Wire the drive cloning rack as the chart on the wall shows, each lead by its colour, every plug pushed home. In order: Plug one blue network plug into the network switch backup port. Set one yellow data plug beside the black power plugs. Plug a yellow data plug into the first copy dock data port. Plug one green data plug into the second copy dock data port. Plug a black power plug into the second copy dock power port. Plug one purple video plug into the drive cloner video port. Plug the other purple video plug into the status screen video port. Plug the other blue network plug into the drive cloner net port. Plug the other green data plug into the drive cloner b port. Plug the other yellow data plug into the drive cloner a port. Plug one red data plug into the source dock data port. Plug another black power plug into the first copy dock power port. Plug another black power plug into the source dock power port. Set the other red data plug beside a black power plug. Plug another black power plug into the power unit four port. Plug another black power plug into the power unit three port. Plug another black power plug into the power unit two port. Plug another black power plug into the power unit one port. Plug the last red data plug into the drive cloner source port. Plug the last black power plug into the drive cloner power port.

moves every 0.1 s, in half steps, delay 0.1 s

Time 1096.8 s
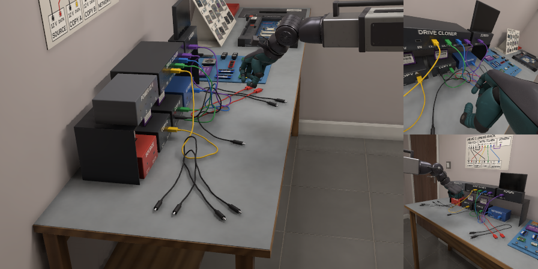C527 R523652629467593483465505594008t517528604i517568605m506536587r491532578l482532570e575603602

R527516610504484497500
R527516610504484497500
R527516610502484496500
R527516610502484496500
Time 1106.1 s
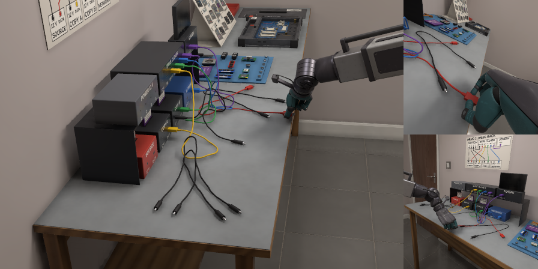C527 R558688648473596504527504596000t518534604i518561604m507532569r492528563l483531556e587631607

R494506481498504499500
R494510465498506499500
R490512451498508499500
R487512441498510499500
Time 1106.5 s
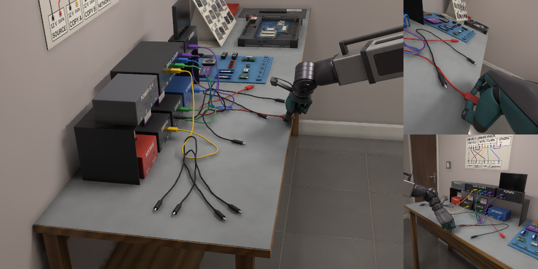C527 R557690643473596504530504595000t518534604i518561604m507532569r492528564l483531556e586632603

R487510436498512499500
R486506433498510499500i502490495r500501499
R485504435500508500500t501512493i503488494
R483502434500508500500t501514491i503487492l500500501
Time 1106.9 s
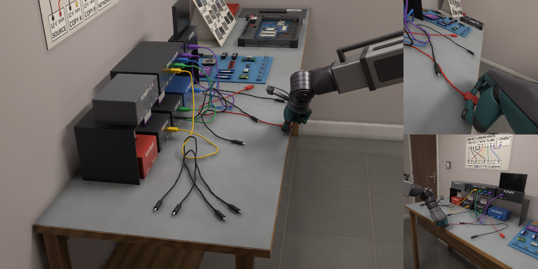C527 R554691629474596506537504593000t518534604i519561604m507532569r492529564l483531556e582633592

R483502434498508499500t501512493i502488494
R485500435497510501500t500510494i498490495
R485500435497510501500t501512492i497489493l501500501
R485500435498508499500t501514491i499487492
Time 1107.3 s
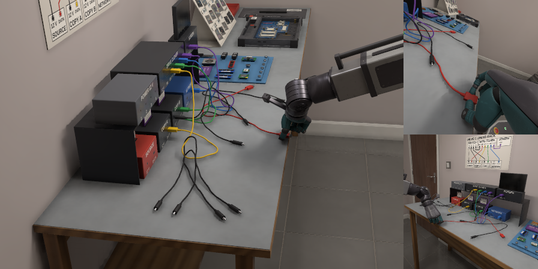C527 R551691615474596508544505590000t518534604i520561605m507532569r492529564l483531556e578633580

R483502434498508499500t502516490i503485491
R483502434500508500500t502515491i503486492
R485502435500508500500t501513492i502488493
R485500435498508499500t501511493i502490495l501500500
